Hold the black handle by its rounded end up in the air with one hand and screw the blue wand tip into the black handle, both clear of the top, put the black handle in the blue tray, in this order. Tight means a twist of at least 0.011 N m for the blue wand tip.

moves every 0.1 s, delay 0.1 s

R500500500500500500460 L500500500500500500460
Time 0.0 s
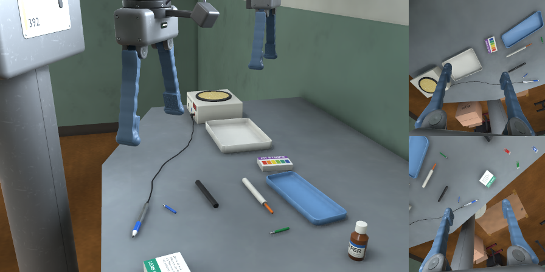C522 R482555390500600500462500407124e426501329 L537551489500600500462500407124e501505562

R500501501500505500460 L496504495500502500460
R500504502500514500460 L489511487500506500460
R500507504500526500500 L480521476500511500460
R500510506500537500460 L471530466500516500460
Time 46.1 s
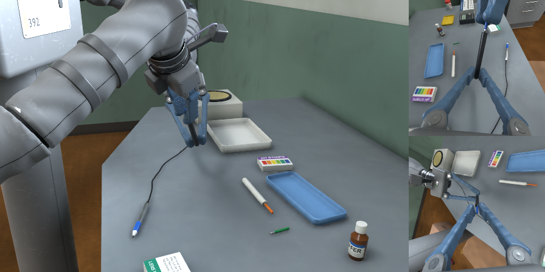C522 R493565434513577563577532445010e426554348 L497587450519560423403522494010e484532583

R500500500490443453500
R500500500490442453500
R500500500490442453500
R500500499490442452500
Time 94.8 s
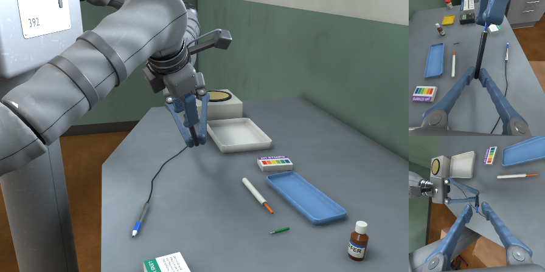C522 R493565434514577563550549429029e426552346 L497587450519560423403522493010e484532583

R495475479498491493500
R493465471498486489500
R493462469497485488500
R495471477498488490500
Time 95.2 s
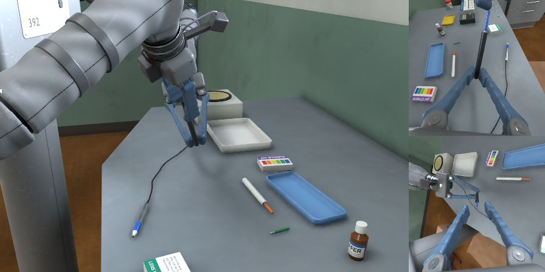C522 R491556427513577563562543434040e424545341 L497587450519560423403522493010e484532583

R497483486
hold
hold
hold
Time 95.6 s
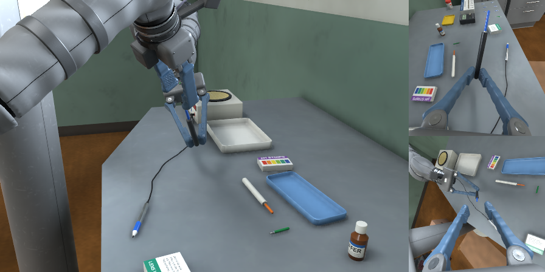C522 R490552423514577563568539438040e423542339 L497587450519560423403522493010e484532583

R500500500
R499500499 L503500499
R495500491499496497500 L514499497503499503500
R490500481499492493500 L529498494508498506500
R484500467498486489500 L549497491518494511500
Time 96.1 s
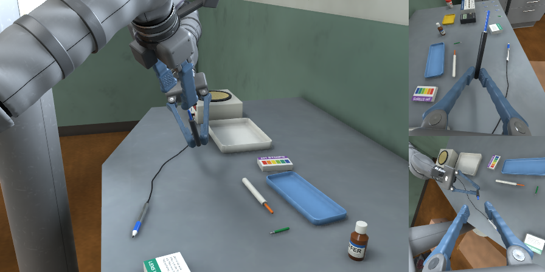C522 R489552421513577563571537440040e421541337 L500587450518563424402520493010e487530581

R478500457497482485500 L564495489527491516500
R474500450496478482500 L575493488534487518500
R473500449496478482500 L577491488537485519500
R478500458496481485500e455475483 L572495488536485517500
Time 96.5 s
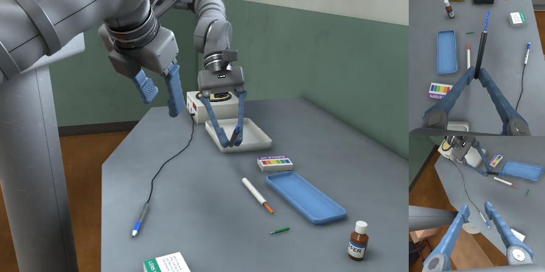C522 R483552409514576563585523453040e410537331 L519587447514583445401508487010e498516567

R484500469497486489500 L565501489535485515500
R490500480498491493500 L555515491533485513500
R494499488499495496500 L543531493531485510500
R497500494 L530541495525488507500
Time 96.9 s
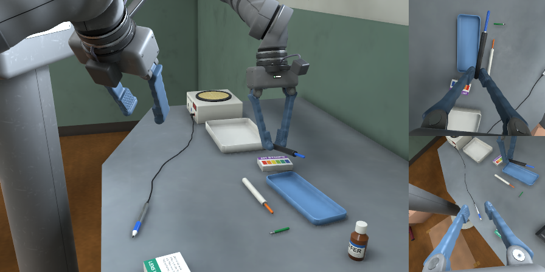C522 R478552399513577563594511467040e397529327 L540588444504598481404498472010e507503535

L519542497516493504500
L512533498
hold
L502512500502499499500
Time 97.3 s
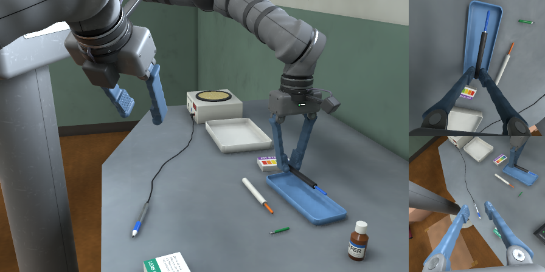C522 R478552398513577563594510468040e396528326 L547600443499600499407498464010e503511510

hold
hold
L500501500
hold
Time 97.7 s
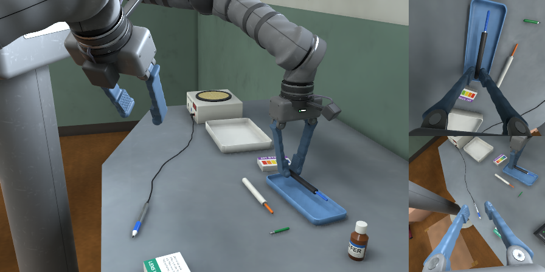C522 R477552398513577563594510468040e396528326 L547602443500600500407500463010e503511509

L500503500
L500509500
L500514500499500499500
L500517500e498507497
L500515500
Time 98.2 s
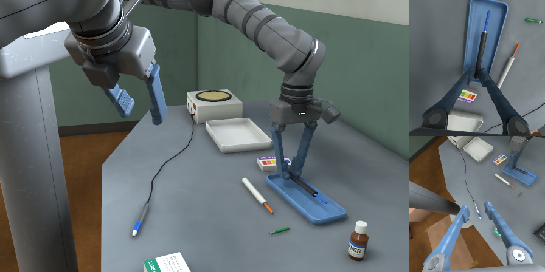C522 R477552398513577563594510468040e396528326 L547604443500600500407500463010e503513509

L500511500
L500507500
L500504500
L500503500
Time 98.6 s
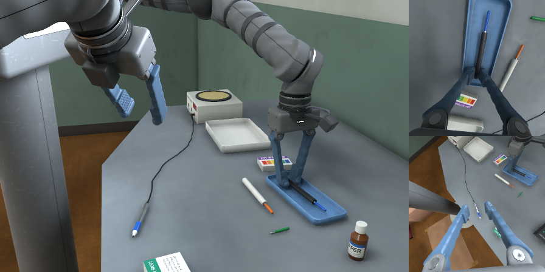C522 R477552398513577563594510468040e396528326 L547608443500600499407500463010e503514508

hold
hold
hold
L500500500500500500507
L500499500
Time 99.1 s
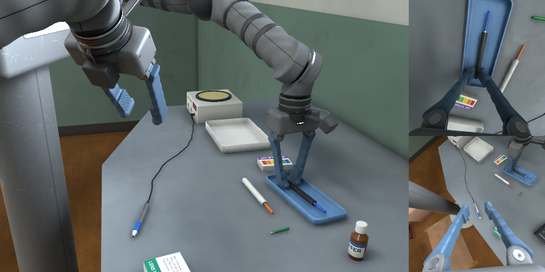C522 R477552398513577563594510468040e396528326 L547608443501600499407500463010e502515508

L500497500
L500494500500500500509
L500485500
L500474500
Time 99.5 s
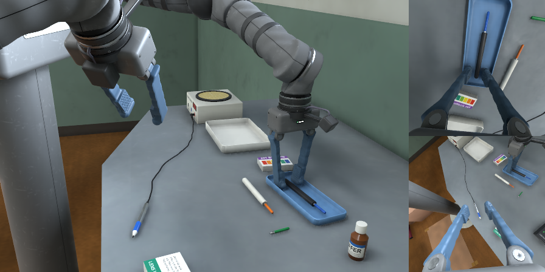C522 R477552398513577563594510468040e396528326 L547607443501600499407500463026e503514509

L497460501
L492449502
L480445505e507458522
L470448506e505456525
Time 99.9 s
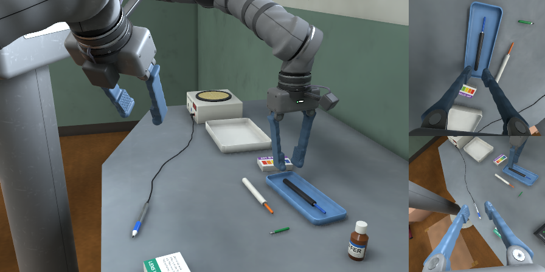C522 R477552398513577563594510468040e396528326 L545595443501600499407501463026e504507512

L468459507
L471472507
L481484505
hold
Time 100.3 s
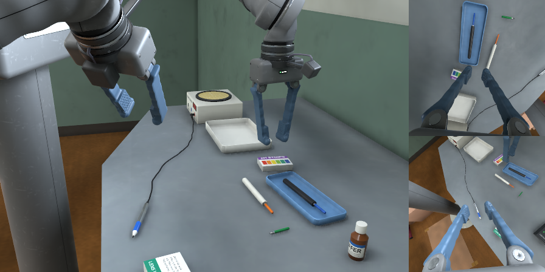C522 R477552398513577563594510468040e396528326 L536582445502600499407501463026e506494521

hold
hold
hold
hold
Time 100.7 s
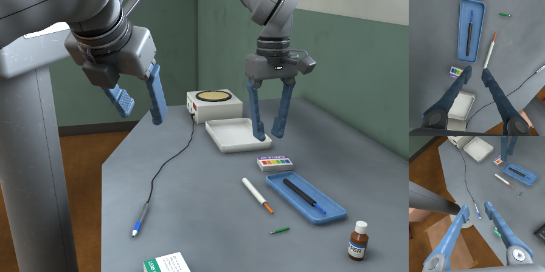C522 R477552398513577563594510468040e396528326 L535581445501600499407500463026e506493521

hold
hold
hold
hold
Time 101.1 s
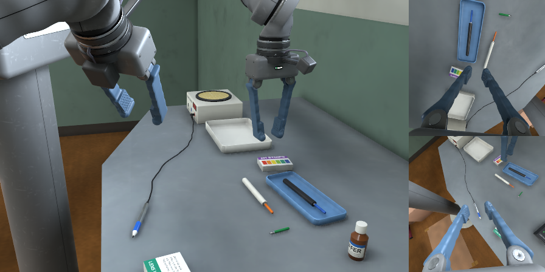C522 R477552398513577563594510468040e396528326 L535581445501600499407500463026e506493521

hold
hold
hold
hold
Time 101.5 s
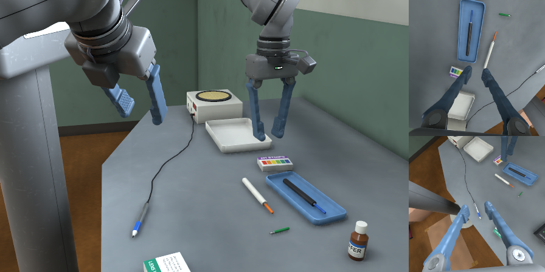C522 R477552398513577563594510468040e396528326 L535581445501600499407500463026e506493521

done
